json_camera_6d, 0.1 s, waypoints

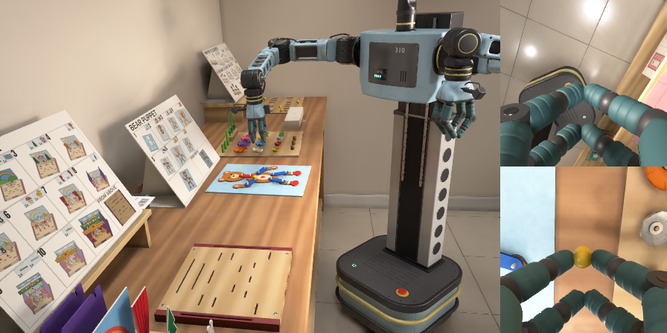R 31 -108 1542, 11 92 37, 15 -39 91, 11, tips 19 -14 131, 19 13 131, -19 7 130, -19 -6 130. L 518 -91 1059, 7 93 37, -98 14 -17, 0, tips 19 7 130, 19 -7 131, -19 -8 131, -19 5 130. Base. Camera 1343, -7 -93 -37
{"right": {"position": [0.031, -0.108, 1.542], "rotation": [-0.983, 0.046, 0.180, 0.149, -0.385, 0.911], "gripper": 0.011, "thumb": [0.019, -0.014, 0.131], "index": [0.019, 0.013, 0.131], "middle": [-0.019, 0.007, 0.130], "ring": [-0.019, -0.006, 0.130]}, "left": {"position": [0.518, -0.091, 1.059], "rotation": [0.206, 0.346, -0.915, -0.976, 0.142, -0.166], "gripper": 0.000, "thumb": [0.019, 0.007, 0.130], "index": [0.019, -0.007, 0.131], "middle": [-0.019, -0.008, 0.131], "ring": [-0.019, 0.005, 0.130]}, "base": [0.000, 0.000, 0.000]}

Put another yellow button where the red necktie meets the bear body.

{"right": {"position": [0.015, -0.049, 1.446], "rotation": [-0.976, 0.019, 0.218, 0.196, -0.371, 0.908], "gripper": 0.000, "thumb": [0.019, -0.009, 0.130], "index": [0.019, 0.006, 0.128], "middle": [-0.019, 0.003, 0.128], "ring": [-0.019, -0.002, 0.128]}, "left": {"position": [0.519, -0.092, 1.060], "rotation": [0.208, 0.348, -0.914, -0.976, 0.141, -0.169], "gripper": 0.000, "thumb": [0.019, 0.005, 0.130], "index": [0.019, -0.003, 0.129], "middle": [-0.019, -0.005, 0.129], "ring": [-0.019, 0.001, 0.129]}, "base": [0.000, 0.000, 0.000]}
